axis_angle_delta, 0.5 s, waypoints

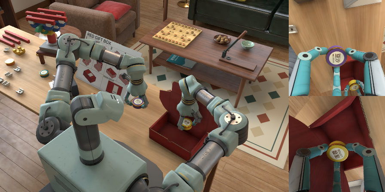R 561 -13 862, 9 0 -100, -49 87 -5, 52, tips 0 -33 146, 31 17 146, -29 17 146. L 489 222 911, 13 7 -99, 92 37 15, 52, tips 0 33 146, 30 -17 146, -30 -18 146. Base. Camera -237 -400 1806, 58 47 -67, 63 -78 0

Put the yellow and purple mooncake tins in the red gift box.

right position: 0.2 -0.1 -4.2; rotation: 0.04 0.20 0.98 0.2; gripper: 3.7; thumb: 0.0 1.2 -0.4; index: -1.6 -0.9 -0.6; middle: 1.6 -0.8 -0.6
left position: 0.0 0.0 0.0; rotation: 0.97 0.21 0.08 0.1; gripper: 3.8; thumb: 0.0 -1.3 -0.4; index: -1.7 1.0 -0.6; middle: 1.6 0.9 -0.5
base: 0.0 0.0 0.0
